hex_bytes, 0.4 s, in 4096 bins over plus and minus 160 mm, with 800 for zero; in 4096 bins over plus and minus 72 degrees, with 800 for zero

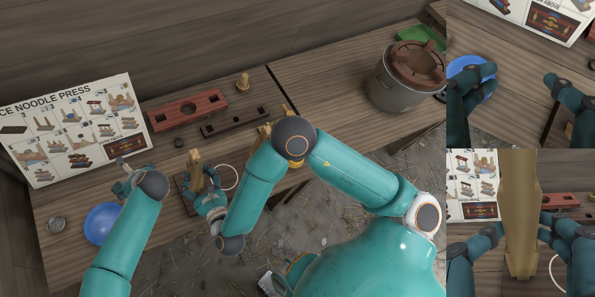R -9 810 319, -39 31 87, 91 -2 42, 32, tips 0 -25 145, 12 25 146, -12 25 146. L -193 818 300, -40 83 37, 68 0 73, 56, tips 0 37 146, 12 -36 147, -12 -36 147. Base. Camera 1020, 8 89 45, 100 -9 0

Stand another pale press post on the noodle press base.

7947F8824800800800DC78008008008008008008008008008008008008008008008DA800800800800800800800800800800800800
